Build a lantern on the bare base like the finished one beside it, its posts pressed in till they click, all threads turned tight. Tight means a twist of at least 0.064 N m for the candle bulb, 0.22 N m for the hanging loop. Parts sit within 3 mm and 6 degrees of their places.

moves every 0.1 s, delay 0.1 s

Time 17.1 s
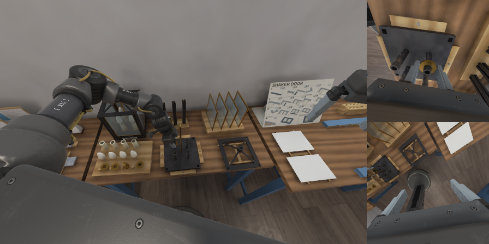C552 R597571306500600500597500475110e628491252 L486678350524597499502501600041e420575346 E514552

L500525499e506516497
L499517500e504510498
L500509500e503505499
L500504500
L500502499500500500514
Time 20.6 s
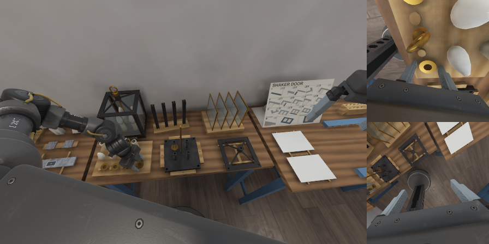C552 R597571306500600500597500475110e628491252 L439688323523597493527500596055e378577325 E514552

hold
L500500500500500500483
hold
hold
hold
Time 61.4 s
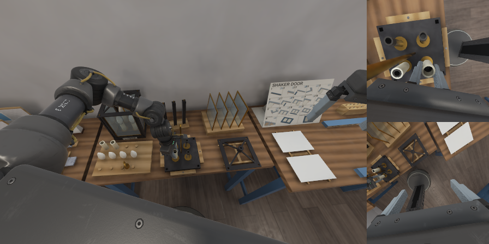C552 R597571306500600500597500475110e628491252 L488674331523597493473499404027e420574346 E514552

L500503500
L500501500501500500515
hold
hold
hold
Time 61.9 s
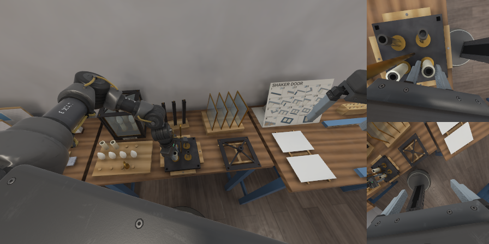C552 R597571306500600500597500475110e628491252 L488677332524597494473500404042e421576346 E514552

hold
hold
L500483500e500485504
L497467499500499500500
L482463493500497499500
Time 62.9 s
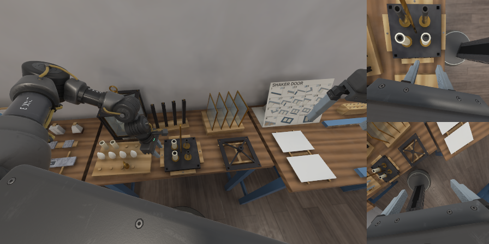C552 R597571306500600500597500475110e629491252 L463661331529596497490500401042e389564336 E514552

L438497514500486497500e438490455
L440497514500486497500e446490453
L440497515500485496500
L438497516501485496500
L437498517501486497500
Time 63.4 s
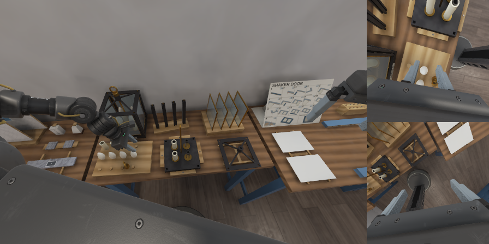C552 R597571306500600500597500475110e628491252 L430660339535593506516500401042e360560311 E514552

L439498518501487497500
L443500519501489497500
L448503519501491498500
L461510519501493499500
L475518518500495499500
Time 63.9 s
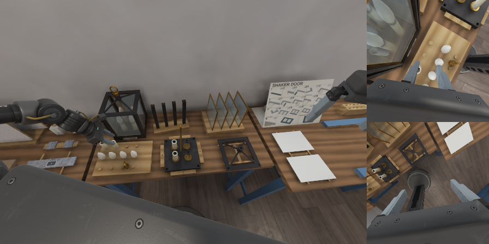C552 R597571306500600500597500475110e629491252 L403660348538592513534500406042e352558297 E514552

L489523512500497500500
L496523505
L500514500
hold
hold
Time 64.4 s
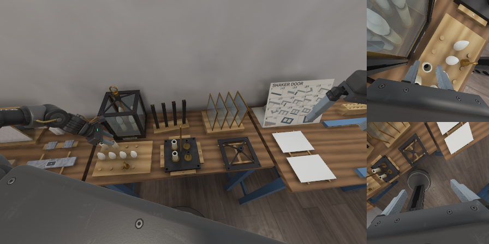C552 R597571306500600500597500475110e628491252 L399670351538591515537500407042e354561300 E514552

L500500499
hold
L500511500
L500529500
L500534499
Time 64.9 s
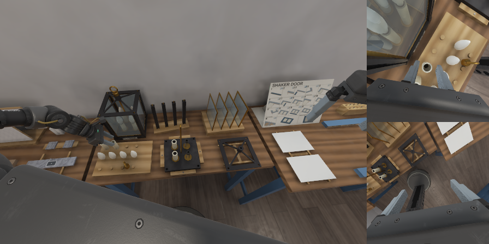C552 R597571306500600500597500475110e628491252 L399675351537592515537500407042e355564303 E514552

L500522499
L500508499
hold
hold
L500499500500500500483
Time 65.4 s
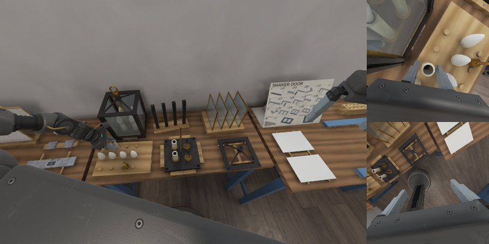C552 R597571306500600500597500475110e628491252 L399681351537592515537500407042e357567305 E514552

hold
hold
hold
hold
hold
L500491500
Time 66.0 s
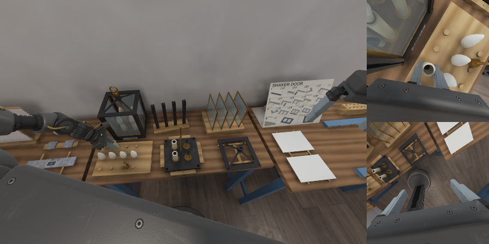C552 R597571306500600500597500475110e628491252 L399681351537592515537500407027e357567305 E514552

L503480498
L518472492
L537471486
L553475490
L563481500
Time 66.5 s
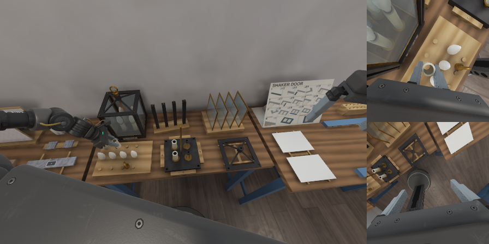C552 R597571306500600500597500475110e629491253 L412668348537591515537500407027e355563303 E514552

L567485507e523504535
L567486511500501499500e529502540
L567486511500506499500
L567486509500513500500
L567486508500522500500
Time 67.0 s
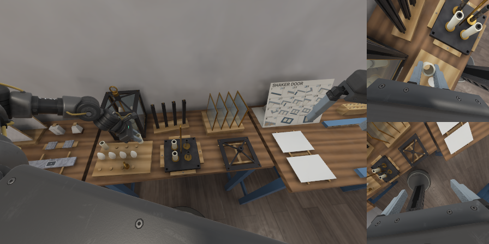C552 R597571306500600500597500475110e628491252 L446661351539591512529500404027e371564322 E514552

L567485507500531500500
L565486507500535500500e560490543
L563487506500537500500
L563488506500538500500
L563488504500537500500
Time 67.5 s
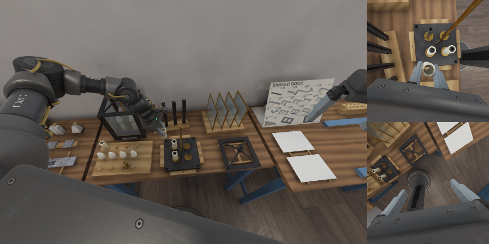C552 R597571306500600500597500475110e628490252 L480654355538591487467500405027e403559343 E514552

L559490500500533500500
L553495496500527500500
L539506490500520500500
L523516486500513500500
L509519489500507500500
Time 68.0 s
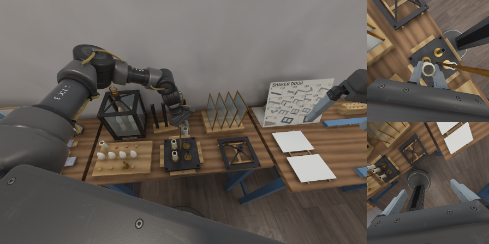C552 R597571306500600500597500475110e627491252 L504654352529591471430500429027e433559350 E514552

L501516496
L498510500
L499505500
hold
hold
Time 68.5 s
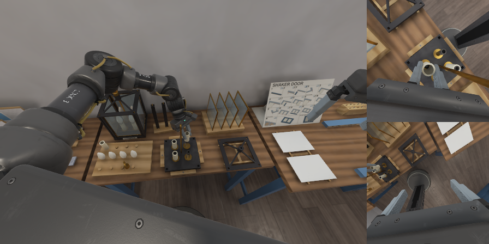C552 R597571306500600500597500475110e628491252 L505659351528591471428500431027e436562349 E514552

L500500500
hold
hold
hold
L500501499
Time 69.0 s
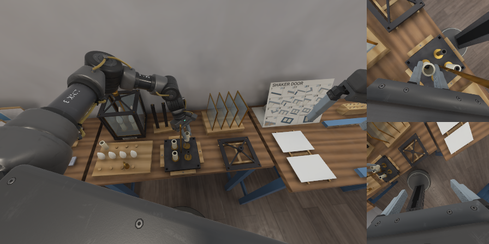C552 R597571306500600500597500475110e628491252 L505659351528591471428500430027e436562349 E514552

L499503499
L499505499
L499505500
L500503500
hold
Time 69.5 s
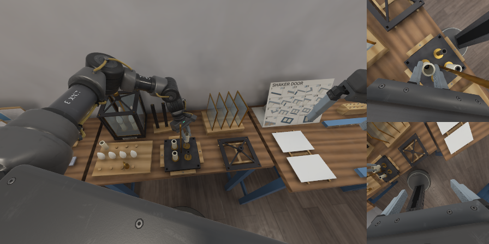C552 R597571306500600500597500475110e628491252 L504661350528591471428500430027e436563349 E514552

hold
L500514500
L500527500
L500534499
L500532500
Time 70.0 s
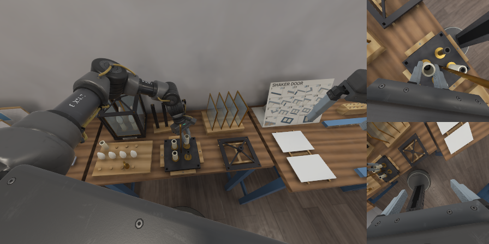C552 R597571306500600500597500475110e628491252 L504670350528591471428500430027e439570348 E514552

L500522500
L500511500
L500504500
L500501500500500500515
L500500500
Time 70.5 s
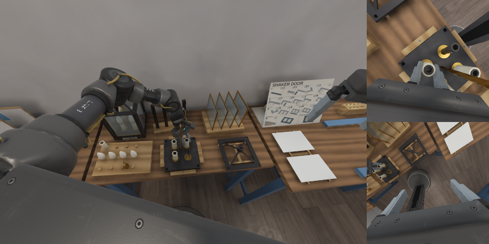C552 R597571306500600500597500475110e628491252 L505677350528591471428500430031e441574347 E514552

hold
hold
hold
hold
L500483500
L497467502500498500500
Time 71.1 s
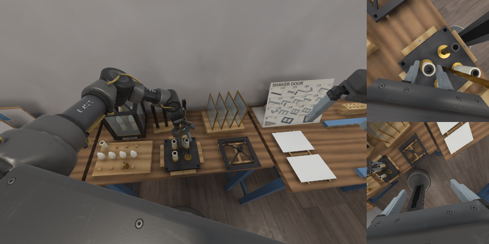C552 R597571306500600500597500475110e628491252 L504675350528591470428499430042e440573348 E514552

L486462511501492500500
L471470517501485501500
L454481508501478501500
L443491494501474502500e428493488
L438496485501471502500e425496481
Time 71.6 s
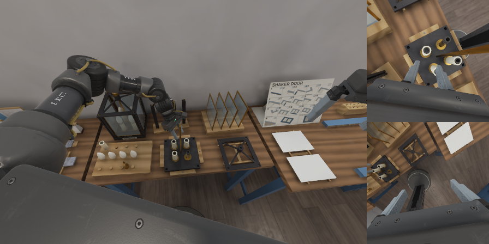C552 R597571306500600500597500475110e628491252 L487662354533593482452500412042e415564346 E514552

L438497482500469502500e428497475
L439498482500467502500
L438498484500465503500
L437498487500464503500
L436499491499464503500
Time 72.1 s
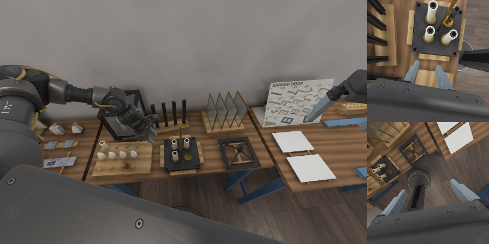C552 R597571306500600500597500475110e628491252 L454660346534594504512500401042e379563330 E514552

L434499495499463503500
L433498498498463503500
L433498501498465503500e466490460
L433498504498466503500
L434499508498467503500
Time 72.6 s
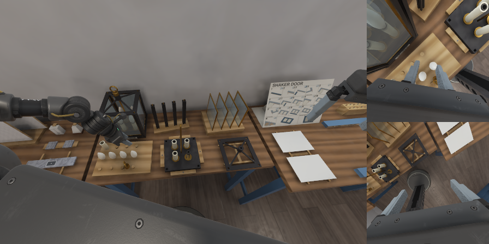C552 R597571306500600500597500475110e629491252 L423660345522596519566500424042e361561312 E514552

L434500509498469502500
L435502510498473501500
L441505508498478501500
L452511507499483501500
L464516505499488501500
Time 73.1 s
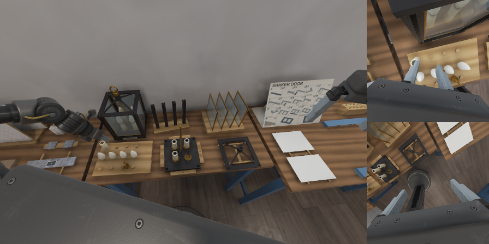C552 R597571306500600500597500475110e629491252 L390661350509597523594499465042e351558296 E514552

L481521503500494501500
L494521501500498501500
L500514500
L501505500
hold
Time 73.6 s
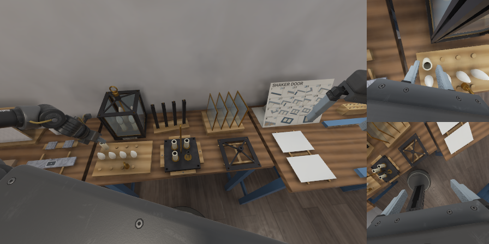C552 R597571306500600500597500475110e628491252 L383670351507597523596500472042e352560296 E514552

hold
hold
L500519500
L500535500e511512519
L501531500
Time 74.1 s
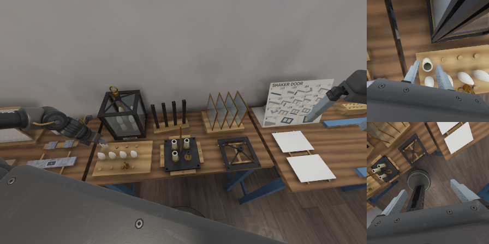C552 R597571306500600500597500475110e628491252 L383677351507597523596500472042e354563301 E514552

L500514501
hold
hold
L500499499
L500500500500500500483
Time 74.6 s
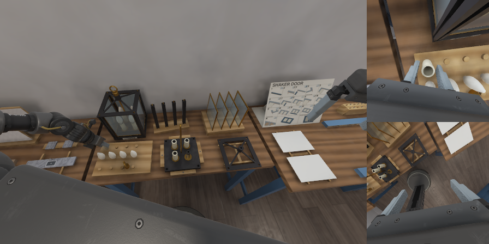C552 R597571306500600500597500475110e628491252 L383680351507597523596500472042e355564303 E514552

hold
hold
hold
hold
hold
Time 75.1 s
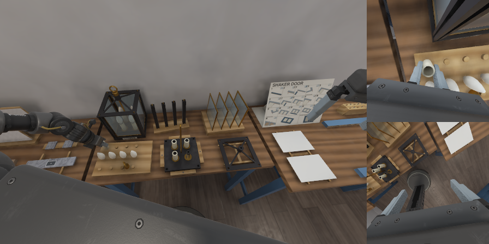C552 R597571306500600500597500475110e628491252 L383680351507597523596500472027e355564302 E514552

L500490500
L503480499
L517475492
L533474485
L547474489
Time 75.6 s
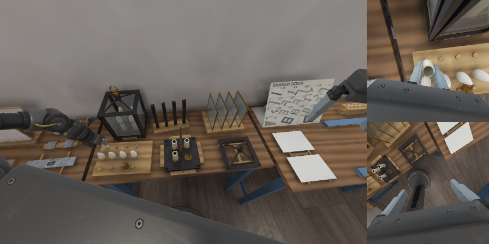C552 R597571306500600500597500475110e628491252 L390671348507597523596500472027e353561299 E514552

L556476497
L561477501e521497535
L562478501
L562479497
L562480493
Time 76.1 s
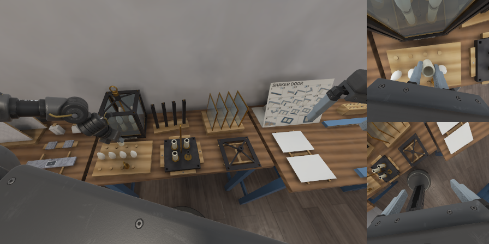C552 R597571306500600500597500475110e628491252 L420659346507597523596500472027e364560315 E514552

L561479490
L560480488e555492549
L561481486e566488549
L560482485500499500500
L561483484
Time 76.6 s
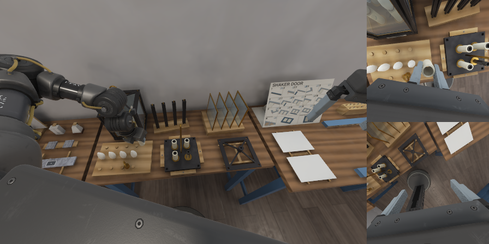C552 R597571306500600500597500475110e628491252 L449650340507597524596500472027e387557335 E514552

L561484484e587480531
L562486484e592474523
L561489486e586478512
L563495489e578490504
L561504493e569499498
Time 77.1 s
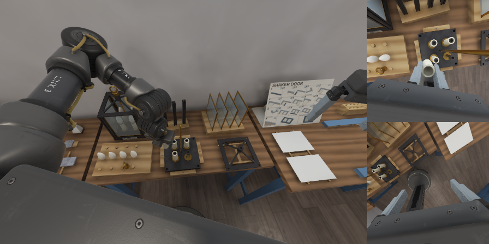C552 R597571306500600500597500475110e628490252 L480643333507597524596500473027e431547350 E514552

L555515500e555509496
L543525505e538518495
L530529507
L519528506
L509521504
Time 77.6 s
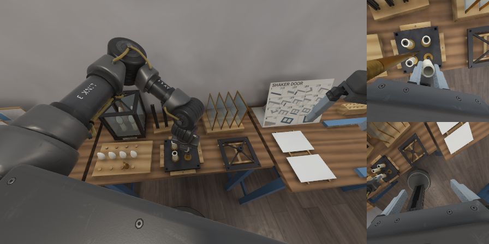C552 R597571306500600500597500475110e628491252 L504653333506597523596500473027e457553348 E514552

L502516501
L500510500
L500506499
hold
hold
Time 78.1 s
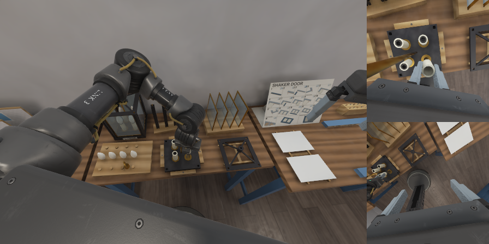C552 R597571306500600500597500475110e628491252 L506660334507597523596500473027e459560347 E514552

hold
L499501501
L499503501
L499505500
L500505500
hold
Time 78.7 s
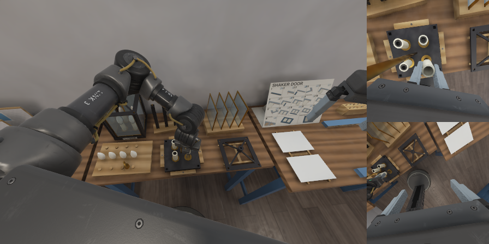C552 R597571306500600500597500475110e628491252 L506661334507597523596500473027e459561347 E514552

hold
hold
L499514500
L499528500
L500534500
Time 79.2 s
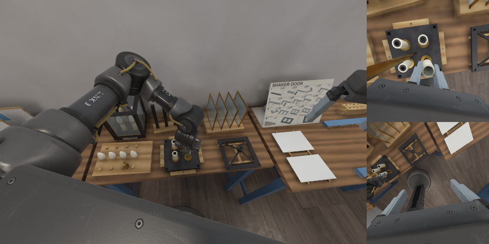C552 R597571306500600500597500475110e628491252 L505666334507597523596500473027e458566347 E514552

L500531500
L500521500
L500511500
L500504500
L499502500500500500515
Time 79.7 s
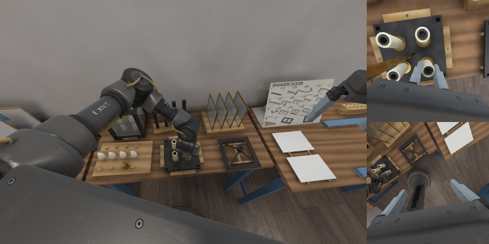C552 R597571306500600500597500475110e628491252 L506677334507597523596500473027e458574345 E514552

hold
L500500500
hold
hold
hold
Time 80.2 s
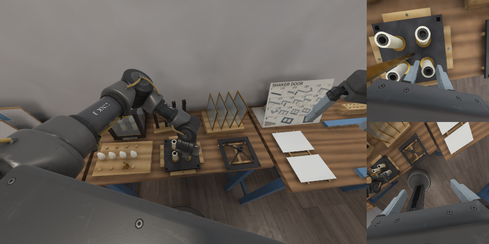C552 R597571306500600500597500475110e628491252 L506677334507597523596500473042e458574345 E514552

L500483500e502485503
L501465500500500500503e502470506
L504449498e505458506
L505443496
L494445496
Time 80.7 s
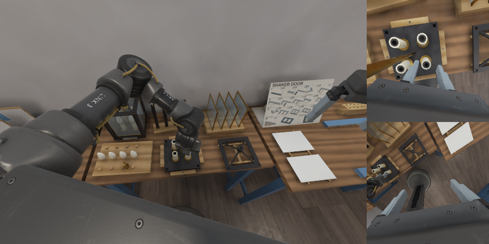C552 R597571306500600500597500475110e628491252 L507662333507597523596500473045e459564346 E514552

L478453497
L457471500498496501500
L441488503495490501500e449485506
L435500504492480501500
L435505503489471501500
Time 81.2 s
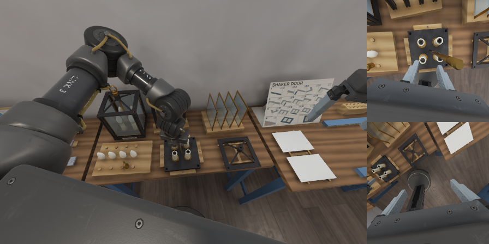C552 R597570306500600500597500475110e628490252 L485644334503598518599499487045e439546350 E514552

L438507501486465500500
L443507500485463498500
L446507500486462496500
L448508501487463494500e423506473
L449510502487463492500
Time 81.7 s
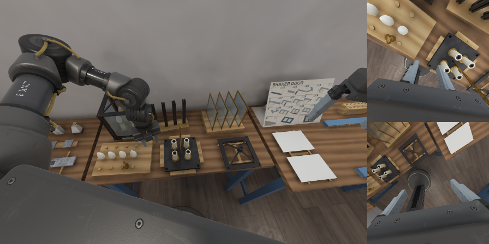C552 R597571306500600500597500475110e628490252 L454649334504600494586500552045e399550342 E514552

L449513502489463491500
L451519502491465490500
L455524503493469490500
L467529503495476492500
L481531503498483494500
